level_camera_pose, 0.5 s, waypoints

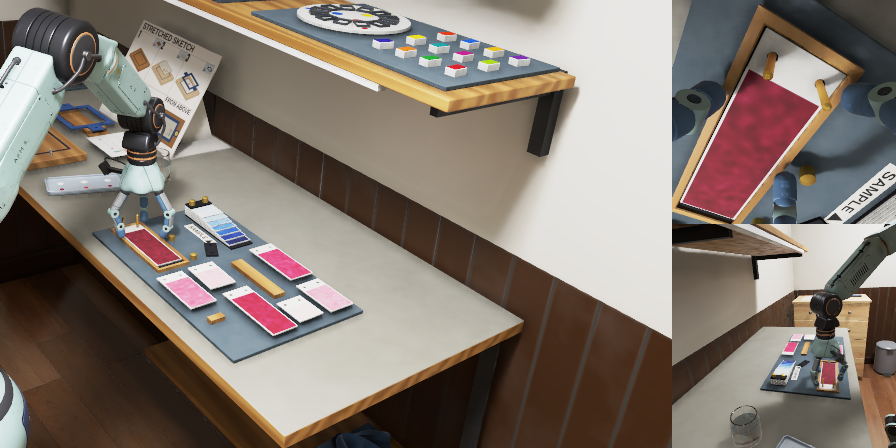R -332 799 1517, 1 100 -2, 76 0 64, 80, tips 0 -49 146, 41 25 146, -41 25 147. Base. Camera 833, 5 44 90, 99 -10 0
R417700629501600498576500564080t500500500i500500500m500500500 B500500500

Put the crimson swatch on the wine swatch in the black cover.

R422692625500600499576500565086t500498500i503501500m497501500 B499500500
